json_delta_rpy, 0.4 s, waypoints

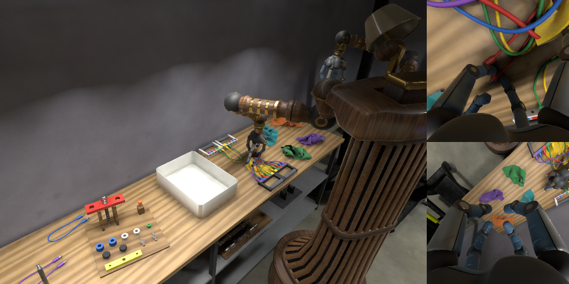R 569 -155 525, 0 0 -100, 81 58 0, 44, tips 0 -32 178, 31 0 179, 0 31 178, -32 0 179. L 604 282 18, 0 0 -100, -74 67 0, 163, tips 0 148 155, 18 0 179, 0 -34 132, -20 0 179. Base. Camera -901 1089 1170, 80 -26 -54, -28 -96 5

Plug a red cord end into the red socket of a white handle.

{"right": {"position": {"x": 0.2, "y": 0.1, "z": 0.0}, "thumb": {"thumb_x": 0.0, "thumb_y": -0.1, "thumb_z": 0.0}, "index": {"index_x": -0.2, "index_y": 0.0, "index_z": 0.2}, "middle": {"middle_x": 0.0, "middle_y": 0.1, "middle_z": 0.0}, "ring": {"ring_x": -0.1, "ring_y": 0.0, "ring_z": 0.0}}, "left": {"position": {"x": -0.4, "y": -0.2, "z": -2.0}, "rotation": {"roll": 0.4, "pitch": -0.1, "yaw": 0.0}, "thumb": {"thumb_x": 0.0, "thumb_y": 0.1, "thumb_z": -0.1}, "index": {"index_x": 13.4, "index_y": 0.6, "index_z": 3.2}, "middle": {"middle_x": 0.0, "middle_y": 0.5, "middle_z": 0.5}, "ring": {"ring_x": 0.2, "ring_y": -0.4, "ring_z": 0.0}}}
